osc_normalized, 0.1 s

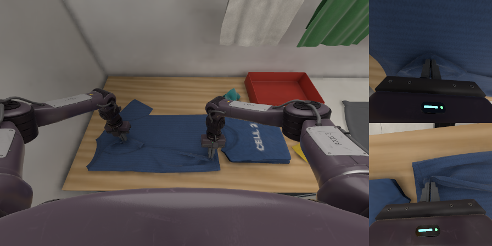R 384 -135 33, -41 0 -91, 0 100 0, 3. L 478 336 33, -16 0 -99, 0 -100 0, 4. Base. Head 0 58. Camera 128 1 764, 52 0 -85, 0 -100 0

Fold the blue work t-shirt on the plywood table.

[0.000, 0.000, 0.000, 0.000, 0.000, 0.000, 1.00, 0.000, 0.000, 0.000, 0.000, 0.000, 0.000, 0.94, 0.000, 0.000, 0.000, 0.000, 0.000]
